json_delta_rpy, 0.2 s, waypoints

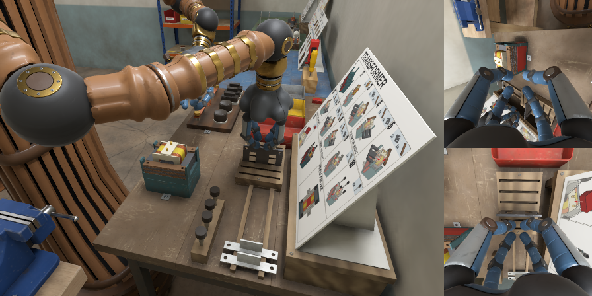R 696 48 132, -2 17 -98, 77 -62 -13, 20, tips 0 -20 179, 20 0 178, 0 19 179, -20 0 179. L 448 106 185, 6 -71 -70, -74 44 -50, 35, tips 0 28 179, 27 0 179, 0 -28 179, -28 0 178. Base. Camera 788 -573 542, -27 77 -58, 95 32 0

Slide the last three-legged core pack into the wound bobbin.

{"right": {"position": {"x": 2.4, "y": 3.0, "z": -0.7}, "rotation": {"roll": -0.3, "pitch": -0.1, "yaw": -0.8}, "thumb": {"thumb_x": 0.0, "thumb_y": -0.1, "thumb_z": 0.0}, "index": {"index_x": 0.3, "index_y": 0.1, "index_z": 0.2}, "middle": {"middle_x": 0.0, "middle_y": 0.3, "middle_z": 0.2}, "ring": {"ring_x": -0.4, "ring_y": 0.1, "ring_z": 0.2}}, "left": {"position": {"x": -0.2, "y": -0.4, "z": 0.2}, "thumb": {"thumb_x": 0.0, "thumb_y": -0.2, "thumb_z": 0.0}, "index": {"index_x": 0.8, "index_y": 0.3, "index_z": 0.3}, "middle": {"middle_x": 0.2, "middle_y": -0.1, "middle_z": 0.0}, "ring": {"ring_x": 0.3, "ring_y": -0.1, "ring_z": 0.4}}, "base": {"forward": 0.1, "left": 0.0, "turn_left": 0.0}}
